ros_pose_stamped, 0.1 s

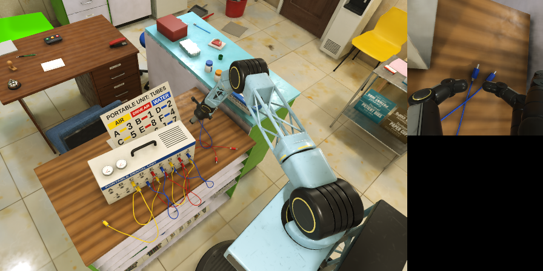R 843 -369 41, 39 -18 -90, -1 -98 19, 28, tips 0 -27 158, 30 123 158, 0 24 160, -30 123 159. Base. Camera 147 449 1303, 36 -47 -80, -70 -71 9
pose: {position: {x: 0.8433, y: -0.3692, z: 0.0411}, orientation: {x: 0.975, y: 0.014, z: 0.200, w: 0.096}}
gripper: {position: 0.0277}
thumb: {thumb_x: 0.0000, thumb_y: -0.0266, thumb_z: 0.1584}
index: {index_x: 0.0303, index_y: 0.1233, index_z: 0.1583}
middle: {middle_x: 0.0000, middle_y: 0.0244, middle_z: 0.1605}
ring: {ring_x: -0.0303, ring_y: 0.1226, ring_z: 0.1589}
base: {forward: 0.0000, left: 0.0000, turn_left: 0.000}

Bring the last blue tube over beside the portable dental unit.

pose: {position: {x: 0.8558, y: -0.3728, z: 0.0185}, orientation: {x: 0.974, y: 0.009, z: 0.204, w: 0.097}}
gripper: {position: 0.0278}
thumb: {thumb_x: 0.0000, thumb_y: -0.0267, thumb_z: 0.1583}
index: {index_x: 0.0303, index_y: 0.1245, index_z: 0.1573}
middle: {middle_x: 0.0000, middle_y: 0.0245, middle_z: 0.1604}
ring: {ring_x: -0.0303, ring_y: 0.1252, ring_z: 0.1564}
